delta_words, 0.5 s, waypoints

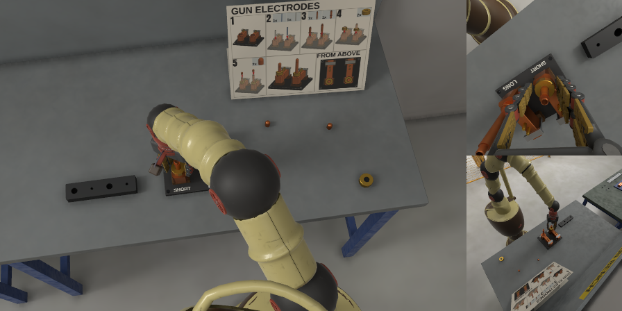R -155 1323 524, 0 100 0, -92 0 39, 50. Camera 1428, 0 92 39, 100 0 0

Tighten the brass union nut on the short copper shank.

R right 0 ccw 60
